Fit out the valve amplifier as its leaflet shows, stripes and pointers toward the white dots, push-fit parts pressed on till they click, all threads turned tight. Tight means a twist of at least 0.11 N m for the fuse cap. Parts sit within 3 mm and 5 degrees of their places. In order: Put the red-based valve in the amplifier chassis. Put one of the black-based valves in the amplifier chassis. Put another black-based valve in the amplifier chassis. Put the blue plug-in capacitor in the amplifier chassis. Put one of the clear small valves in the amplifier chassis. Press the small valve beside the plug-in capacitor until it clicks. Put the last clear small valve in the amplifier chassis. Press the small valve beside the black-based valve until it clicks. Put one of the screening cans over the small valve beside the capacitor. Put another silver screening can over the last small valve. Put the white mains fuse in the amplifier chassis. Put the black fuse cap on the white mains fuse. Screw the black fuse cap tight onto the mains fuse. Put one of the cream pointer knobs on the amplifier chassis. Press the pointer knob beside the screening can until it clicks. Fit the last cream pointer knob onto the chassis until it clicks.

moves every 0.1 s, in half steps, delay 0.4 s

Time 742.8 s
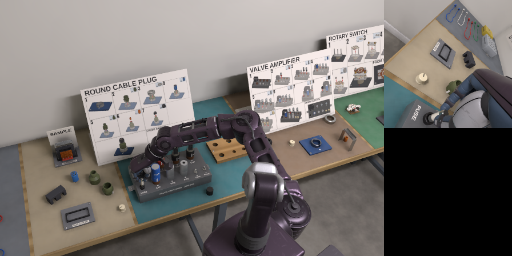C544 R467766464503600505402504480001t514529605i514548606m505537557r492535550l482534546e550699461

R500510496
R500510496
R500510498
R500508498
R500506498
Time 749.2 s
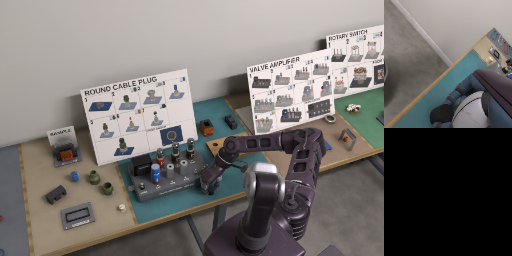C544 R528785468501600500415501447013t513520605i513554606m506536562r492534555l482533550e599711457

R498492498m500500497r500500498l500500498
R498482498
R498464498m500500497r500500498l500500498e508482498
R500442498e514472496
R500420498e518468494
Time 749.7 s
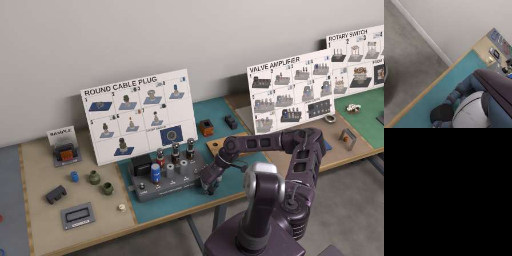C544 R528785468501600500415501447012t513521604i513554605m506536557r492534551l483533547e599711457

R498402498m500501499r500501498l500501499e520468490
R490392498498502500500e516468492
R480392496498504500500e502468498
R454410495500510500500e478466508
R420442494500518500500e454470519
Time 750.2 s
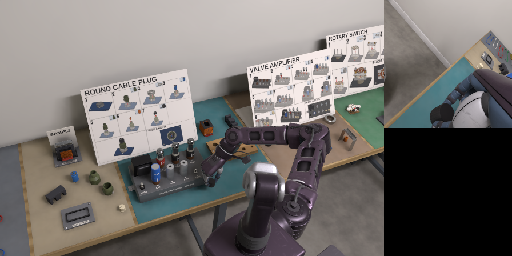C544 R528771468501600500415501447012t513521604i513554605m506536554r492534549l482533545e602706456

R394472490500524500500t500512497m500501499r499501499l500501499e432472525
R384490490500528500500
R384498490500530500500
R386500490500528500500
R384502490500528502500
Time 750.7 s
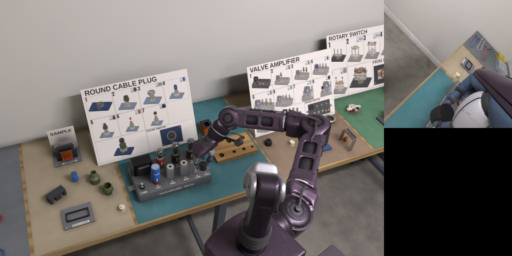C544 R516749467501600500410500456012t513521604i513554605m506537553r492534548l482534544e599697457

R384502490502528502500e396478504
R390514490502528502500e398478496
R400532490502526502500e402492492
R426552493502520502500e422510492
R460566497
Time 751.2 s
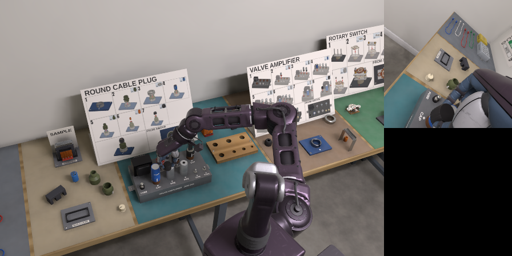C544 R486748465501600499402501480012t512521604i513554605m506538552r491535547l482535543e575692462

R484564498500504500500
R496546498500502500500
R500526496
R500510496
Rt502513497r500501500
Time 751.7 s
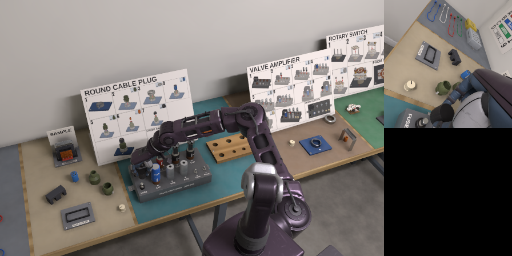C544 R467760464501600499400501496012t512521604i513554605m506538552r491535547l482535543e553692461

hold
hold
R500502498
R498506496502500500500
R498510496504500500500
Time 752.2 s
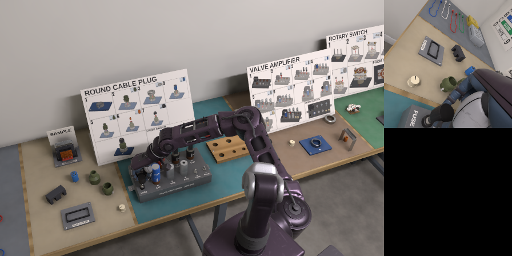C544 R467765464501600499400501497012t513521604i513554605m506538552r491536547l482535543e551695461

R498510496
R500510498
R500512498
R500510496
R500510496
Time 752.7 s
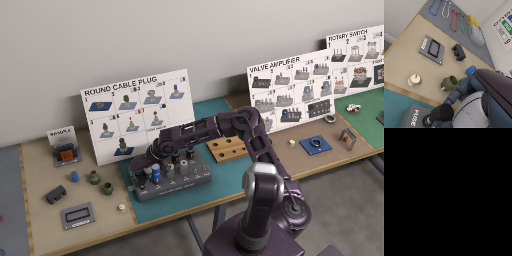C544 R467766464501600501400501497012t513521605i513554605m506538552r491536547l482535543e550695461

R500510496
R500512498
R500512498
R500510498
R500508498
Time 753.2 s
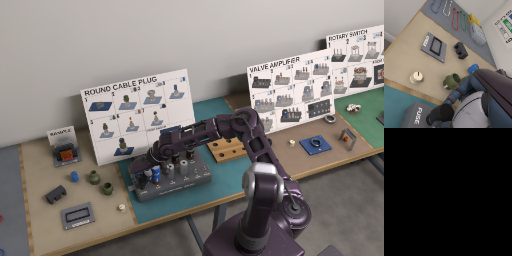C544 R467769464501600501400501497012t513521605i513554605m506538552r491536547l482535543e550697461

R500504496
R500498496
hold
hold
hold
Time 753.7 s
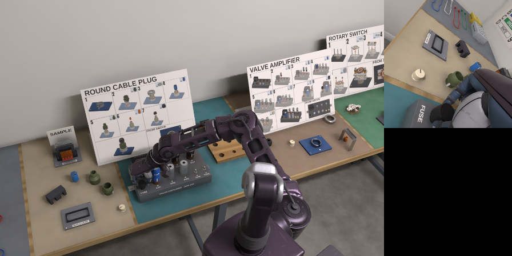C544 R466772464501600501400501497012t513522604i513554606m506538552r491536547l482535543e549699461

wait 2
Rt501511497i502489497
Rt500501499i500499499m500500501r500500501l500500501
Rt500495500i500505500m500500502r500499502
Rt497496500i503504500m500500503l500499502
Rt491499500i508501500r500500502
Rt487504500i513496500r500500502l501499502
Rt487507500i512494500m500500501
Rt493508500i506493500m500500501
Rt502510500i499491499r500500501
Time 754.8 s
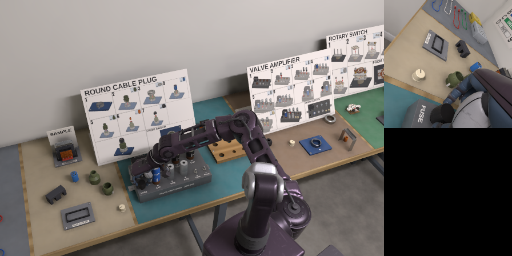C544 R467772464501600501400501497017t512518604i514558606m506538554r491535549l482534544e549699461

Rt509512499i494488497m500500501l500500501
Rt510511499i493488497
Rt510507499i494492497
Rt510507499m500500501
Rt511507499i494492497
